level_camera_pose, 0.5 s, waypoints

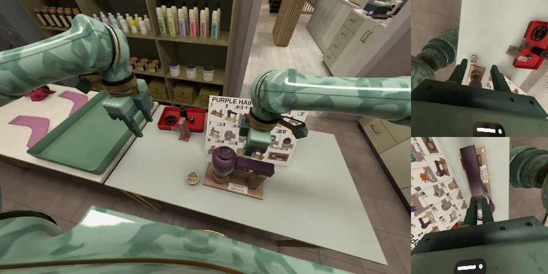R 135 365 233, 0 100 -1, -22 -1 -97, 11. L -187 304 281, 1 100 0, 22 0 98, 53. Base. Head 12 52. Camera 641, 0 79 61, 100 0 0
R534591308500600499478499403011 L453576320501600500522500598053 B500500500 E500500

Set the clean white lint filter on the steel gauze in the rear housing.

R518592315499600500478500403008 E499500
